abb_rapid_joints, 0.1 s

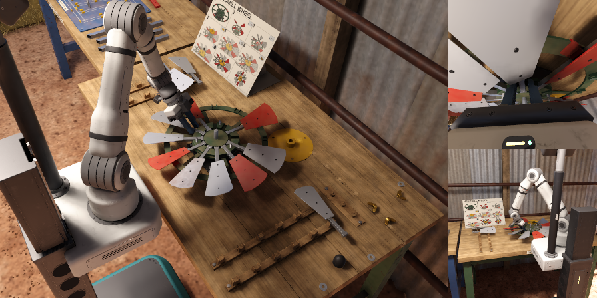R joints -44 34 122 -51 45 147, 441 195 77, 29 -49 -82, 86 51 0, 24. Torso joints 564. Base. Camera -102 -830 1202, 38 57 -73, 84 -53 2
MoveAbsJ [-44.0,34.0,122.3,-51.3,45.5,147.2], vmax, fine, tool0;
g_MoveTo 24.1;
Set_torso [564.0];
Set_base [0.0,0.0,0.0];

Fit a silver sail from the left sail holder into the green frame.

MoveAbsJ [-44.0,33.4,122.4,-50.8,45.8,146.5], vmax, fine, tool0;
g_MoveTo 24.3;
